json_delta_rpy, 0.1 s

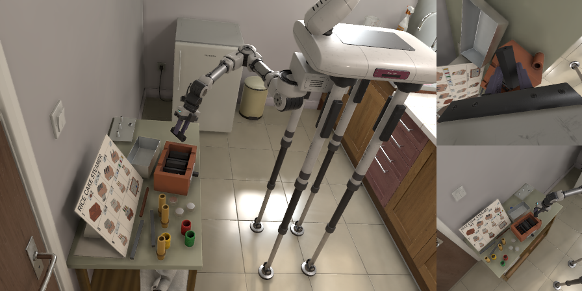R 707 -8 161, 33 24 -91, -74 -54 -41, 30. Base. Camera 712 1255 1113, -12 -77 -62, -99 6 12

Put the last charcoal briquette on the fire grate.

{"arm": {"position": {"x": -0.9, "y": 21.4, "z": 2.3}, "rotation": {"roll": -0.6, "pitch": 0.8, "yaw": 6.1}, "grip": 0.25}}
